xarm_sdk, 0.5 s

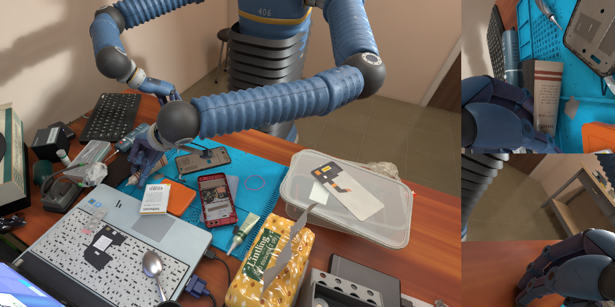R 684 -89 16, -8 12 -99, -59 80 14, 1, tips 15 34 144, 24 50 142, 6 50 142, -9 33 63. L 956 29 26, 51 -25 -82, 57 81 11, 21, tips 15 -20 145, 24 -60 141, 6 -52 143, -9 -35 60. Camera 1224 435 521, -64 -34 -69, -48 88 1
right.set_servo_cartesian([684.1, -88.5, 16.0, 171.7, 0.3, -143.7])
right.set_gripper_position(9)
right.move_thumb(15.2, 34.0, 144.0)
right.move_index(24.1, 50.3, 142.0)
right.move_middle(5.8, 50.2, 141.8)
right.move_ring(-8.9, 33.5, 63.0)
left.set_servo_cartesian([956.3, 29.3, 25.7, 172.6, 33.7, 140.8])
left.set_gripper_position(152)
left.move_thumb(15.1, -19.8, 144.7)
left.move_index(23.6, -59.6, 141.3)
left.move_middle(6.0, -51.8, 143.3)
left.move_ring(-8.8, -34.8, 60.0)

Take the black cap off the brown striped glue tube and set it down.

right.set_servo_cartesian([684.1, -88.5, 15.4, 171.7, 0.3, -143.7])
right.set_gripper_position(25)
right.move_thumb(15.4, 33.5, 144.2)
right.move_index(24.1, 51.4, 142.0)
right.move_middle(5.8, 51.1, 142.3)
right.move_ring(-8.9, 33.5, 63.5)
left.set_servo_cartesian([956.3, 29.3, 25.8, 172.6, 33.7, 140.8])
left.set_gripper_position(169)
left.move_thumb(15.2, -18.7, 144.7)
left.move_index(23.6, -61.1, 141.3)
left.move_middle(6.0, -52.8, 143.3)
left.move_ring(-8.9, -34.8, 60.1)
